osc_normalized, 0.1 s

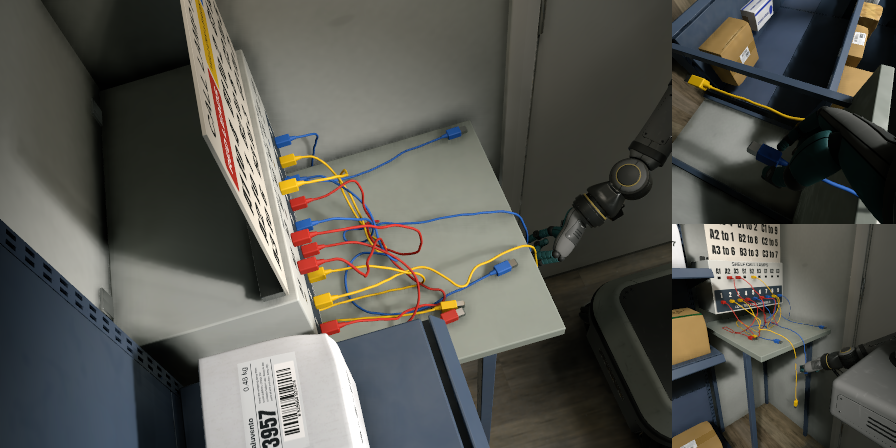R 460 -101 716, 70 -43 -57, 52 85 -1, 14, tips 13 21 104, 13 58 105, 6 36 62. Base. Camera 772 486 1883, 2 -55 -84, -96 22 -17

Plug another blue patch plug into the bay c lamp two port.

[0.000, 0.000, 0.000, 0.000, 0.000, 0.000, 0.82, 0.000, 0.000, 0.000, 0.000, 0.000, 0.000, 0.000, 0.000, 0.000, 0.000, 0.000, 0.000]
